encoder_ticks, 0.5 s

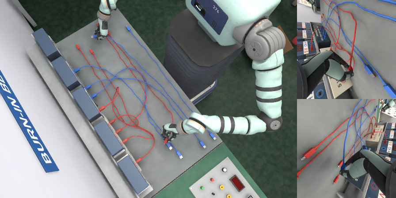R joints 10 57 -16 116 63 -65 -35, 462 -334 73, 54 -42 -74, 32 91 -28, 3, tips 13 29 104, 13 52 105, 6 38 53. L joints 18 56 -24 113 60 -63 -29, 485 298 72, 53 38 -76, -33 92 23, 2, tips 13 -27 104, 13 -47 105, 6 -37 53. Torso joints 279. Base. Camera 607 311 1094, -16 -20 -97, -81 58 1
2161,2701,1862,3366,2760,1306,1644,3,13,29,104,13,52,105,6,38,53,2250,2690,1773,3336,2734,1329,1720,2,13,-27,104,13,-47,105,6,-37,53,279,0,0,2048

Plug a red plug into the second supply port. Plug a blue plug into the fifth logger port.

2358,2621,1808,3005,3183,1393,1007,0,14,38,101,14,44,102,6,38,53,2404,2624,1704,3049,3118,1473,1106,0,14,-36,101,14,-40,103,6,-38,53,278,0,0,2048
